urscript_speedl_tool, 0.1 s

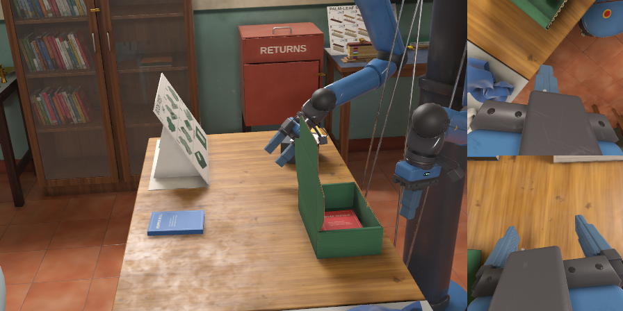R 101 692 1548, -68 71 -19, -27 0 96, 94. L 375 645 1095, -14 99 -3, 86 13 49, 0. Base. Camera 788, -2 41 91, 100 4 0

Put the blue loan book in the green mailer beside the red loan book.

speedl(in_tool([0.164, -0.082, 0.134, 0.20, -0.07, -0.24]), a=5) # right
rq_move(0) # right
speedl(in_tool([0.000, 0.000, 0.000, 0.00, 0.00, 0.00]), a=5) # left
rq_move(255) # left
set_base([0.000, 0.000, 0.00])
